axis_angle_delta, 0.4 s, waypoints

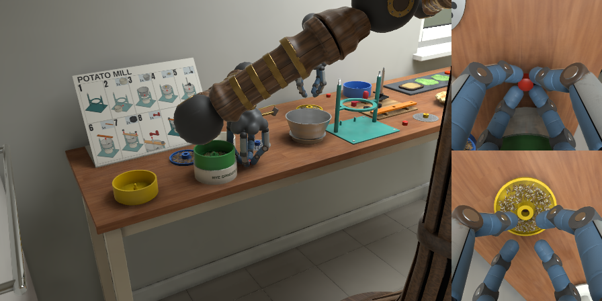R 695 -365 86, 0 0 -100, 0 100 0, 39, tips 0 -29 179, 29 0 179, 0 29 179, -29 0 179. L 536 180 19, 0 1 -100, -85 -53 0, 19, tips 0 18 179, 20 0 179, 0 -21 179, -19 0 180. Base. Camera -348 1081 642, 67 -61 -42, -69 -73 -4

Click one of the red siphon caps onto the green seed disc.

right rotation: -0.99 -0.10 0.04 0.1; gripper: 3.9; thumb: 0.0 0.0 -0.1; index: 0.0 0.0 -0.1; middle: 0.0 0.0 0.0; ring: 0.0 0.0 0.0
left position: 0.0 0.0 0.0; gripper: 0.1; thumb: 0.0 -0.9 -0.5; index: -1.4 0.0 -0.7; middle: 0.0 1.3 -0.7; ring: 1.5 0.1 -0.8
base: 0.0 0.0 0.0
